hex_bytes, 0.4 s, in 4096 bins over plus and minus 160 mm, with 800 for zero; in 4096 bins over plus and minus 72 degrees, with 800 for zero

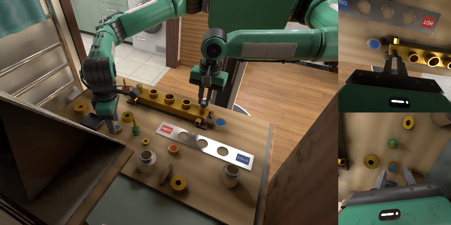R -183 505 460, 1 100 -1, 3 -1 -100, 48. L 128 461 530, -1 100 -2, -90 0 44, 15. Camera 560, 1 70 72, 100 -1 0

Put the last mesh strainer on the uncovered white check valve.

8008008008008008009078077FF84F800800800C30
